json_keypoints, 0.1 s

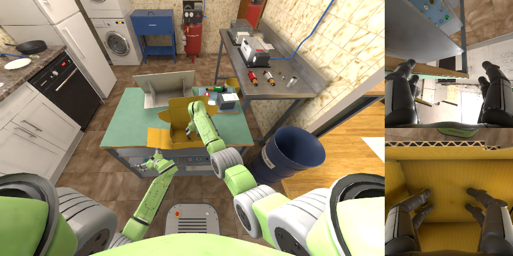R 566 -21 828, 1 1 -100, -16 99 0, 68, tips 18 -42 147, 18 42 147, -18 42 147, -18 -42 146. L 409 270 811, 48 62 -62, -79 61 0, 126, tips 18 73 146, 18 -73 146, -18 -73 147, -18 73 146. Base. Head 0 54. Camera 99 0 1559, 58 0 -81, 0 -100 0
{"right": {"points": [565.7, -22.0, 947.5, 573.6, -64.9, 827.3, 559.1, 22.2, 827.7], "thumb": [18.4, -42.2, 146.9], "index": [18.4, 42.1, 146.6], "middle": [-18.4, 41.7, 146.8], "ring": [-18.4, -41.9, 146.4]}, "left": {"points": [351.8, 195.6, 884.9, 351.1, 314.9, 810.7, 467.1, 226.0, 810.6], "thumb": [18.1, 73.1, 146.2], "index": [18.4, -72.9, 146.1], "middle": [-18.4, -72.6, 146.9], "ring": [-18.4, 73.2, 146.4]}, "base": [0.0, 0.0, 0.000], "head": [0.001, 0.949]}

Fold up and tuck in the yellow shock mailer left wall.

{"right": {"points": [564.2, -22.0, 930.9, 570.2, -66.6, 810.8, 555.2, 22.5, 811.0], "thumb": [18.3, -42.0, 147.1], "index": [18.4, 43.7, 148.3], "middle": [-18.4, 45.3, 147.8], "ring": [-18.4, -41.1, 147.5]}, "left": {"points": [353.8, 196.6, 890.5, 354.7, 315.5, 815.8, 469.0, 224.6, 815.2], "thumb": [18.1, 73.0, 146.3], "index": [18.4, -73.0, 146.1], "middle": [-18.4, -73.7, 146.2], "ring": [-18.4, 73.2, 146.3]}}
